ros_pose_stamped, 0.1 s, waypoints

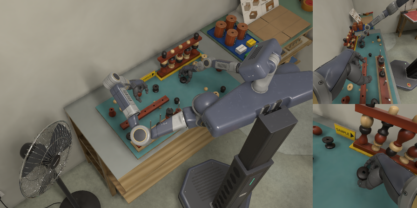R 628 3 36, -14 38 -91, 94 34 -1, 33, tips 15 14 125, 15 80 125, 6 43 74, -10 40 66, -21 39 60. L 402 381 330, -33 -24 -91, -57 82 -1, 32, tips 15 -14 125, 15 -79 126, 6 -44 74, -10 -40 66, -22 -39 60. Base. Camera -514 718 1650, 52 -24 -82, -40 -92 1
right_pose: {position: {x: 0.6280, y: 0.0026, z: 0.0362}, orientation: {x: -0.563, y: -0.800, z: -0.117, w: 0.172}}
right_gripper: {position: 0.0328}
right_thumb: {thumb_x: 0.0153, thumb_y: 0.0137, thumb_z: 0.1245}
right_index: {index_x: 0.0154, index_y: 0.0795, index_z: 0.1255}
right_middle: {middle_x: 0.0062, middle_y: 0.0435, middle_z: 0.0742}
right_ring: {ring_x: -0.0097, ring_y: 0.0402, ring_z: 0.0662}
right_little: {little_x: -0.0209, little_y: 0.0393, little_z: 0.0599}
left_pose: {position: {x: 0.4018, y: 0.3808, z: 0.3304}, orientation: {x: 0.293, y: -0.933, z: 0.066, w: 0.198}}
left_gripper: {position: 0.0320}
left_thumb: {thumb_x: 0.0149, thumb_y: -0.0144, thumb_z: 0.1245}
left_index: {index_x: 0.0151, index_y: -0.0791, index_z: 0.1258}
left_middle: {middle_x: 0.0063, middle_y: -0.0436, middle_z: 0.0744}
left_ring: {ring_x: -0.0102, ring_y: -0.0400, ring_z: 0.0658}
left_little: {little_x: -0.0218, little_y: -0.0386, little_z: 0.0600}
base: {forward: 0.0000, left: 0.0000, turn_left: 0.000}

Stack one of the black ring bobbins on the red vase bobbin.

right_pose: {position: {x: 0.6286, y: 0.0030, z: 0.0347}, orientation: {x: -0.567, y: -0.797, z: -0.120, w: 0.171}}
right_gripper: {position: 0.0278}
right_thumb: {thumb_x: 0.0151, thumb_y: 0.0157, thumb_z: 0.1245}
right_index: {index_x: 0.0154, index_y: 0.0764, index_z: 0.1255}
right_middle: {middle_x: 0.0062, middle_y: 0.0435, middle_z: 0.0743}
right_ring: {ring_x: -0.0098, ring_y: 0.0402, ring_z: 0.0643}
right_little: {little_x: -0.0206, little_y: 0.0393, little_z: 0.0601}
left_pose: {position: {x: 0.4018, y: 0.3812, z: 0.3297}, orientation: {x: 0.290, y: -0.934, z: 0.064, w: 0.198}}
left_gripper: {position: 0.0315}
left_thumb: {thumb_x: 0.0150, thumb_y: -0.0143, thumb_z: 0.1245}
left_index: {index_x: 0.0152, index_y: -0.0793, index_z: 0.1258}
left_middle: {middle_x: 0.0063, middle_y: -0.0436, middle_z: 0.0745}
left_ring: {ring_x: -0.0103, ring_y: -0.0399, ring_z: 0.0654}
left_little: {little_x: -0.0215, little_y: -0.0386, little_z: 0.0601}
base: {forward: 0.0002, left: 0.0006, turn_left: 0.000}
